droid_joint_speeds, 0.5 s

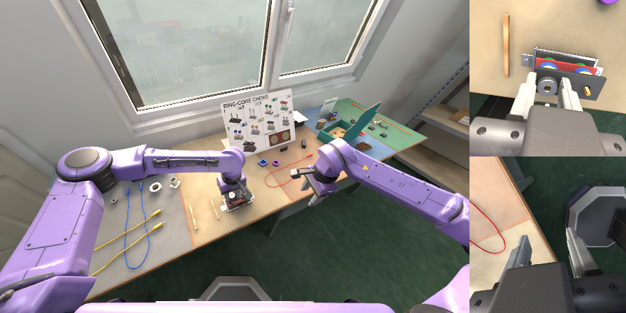R joints 72 72 109 125 47 116 -87, 413 -268 884, 0 0 -100, -98 -18 0, 51. L joints 94 22 77 102 -60 -94 131, 441 12 833, 0 1 -100, 40 -92 -1, 33. Torso joints 678. Base. Head 0 47. Camera 130 0 1394, 68 0 -73, 0 -100 0

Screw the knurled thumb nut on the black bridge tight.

[-0.01, 0.00, 0.00, 0.00, 0.00, -0.01, 0.00, 0.46, -0.27, 0.05, 0.28, 0.01, -0.10, -0.28, -1.95, 1.00, 0.002, 0.000, 0.000, 0.000, 0.00, 0.00]
